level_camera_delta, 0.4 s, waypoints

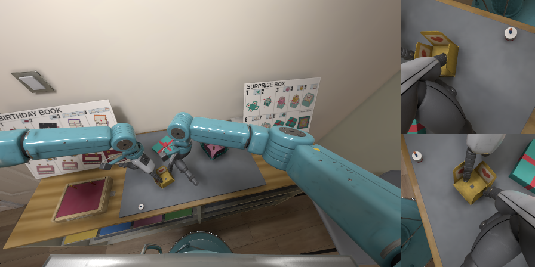R -57 498 187, 36 72 -60, -58 67 46, 96, tips 17 -31 114, 25 145 94, 5 41 64. L -259 543 235, -55 83 7, -82 -55 15, 96, tips 17 30 115, 27 -143 97, 5 -40 64. Base. Head 0 50. Camera 594, 0 77 64, 100 0 0

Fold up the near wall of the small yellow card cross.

R482510488500500500499t500499500i502497504m500500500 L500502500500500502499t500501499i501499500m500500500 B500500500
